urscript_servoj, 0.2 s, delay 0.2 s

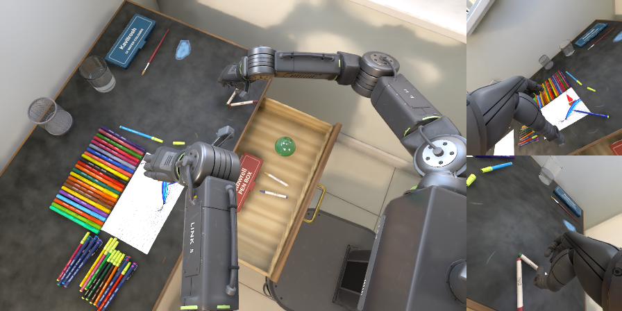R joints 42 54 -40 92 47 -73 34, 572 -357 785, -12 2 -99, 98 -16 -12, 11, tips 15 23 91, 14 57 91, 5 36 63, -8 34 56, -18 33 50. L joints 122 11 -110 87 86 -69 78, 568 -28 1018, 0 0 -100, -100 0 0, 81, tips 13 10 103, 18 -89 104, 3 -90 105, -11 -90 102, -24 -88 86. Torso joints 614. Camera 394 84 1653, 11 -27 -96, -93 -37 0
servoj([0.7334, 0.9463, -0.6935, 1.6006, 0.8290, -1.2700, 0.6010]) # right
rq_move(221) # right
set_thumb([0.015, 0.023, 0.091]) # right
set_index([0.014, 0.057, 0.091]) # right
set_middle([0.005, 0.036, 0.063]) # right
set_ring([-0.008, 0.034, 0.056]) # right
set_little([-0.018, 0.033, 0.050]) # right
servoj([2.1335, 0.1993, -1.9202, 1.5257, 1.5003, -1.2033, 1.3540]) # left
rq_move(0) # left
set_thumb([0.013, 0.010, 0.103]) # left
set_index([0.018, -0.089, 0.104]) # left
set_middle([0.003, -0.090, 0.105]) # left
set_ring([-0.011, -0.090, 0.102]) # left
set_little([-0.024, -0.088, 0.086]) # left
set_torso([0.614])

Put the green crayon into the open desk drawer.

servoj([0.6686, 0.9290, -0.7064, 1.5448, 0.7940, -1.1724, 0.5907]) # right
rq_move(244) # right
set_thumb([0.015, 0.028, 0.091]) # right
set_index([0.015, 0.051, 0.092]) # right
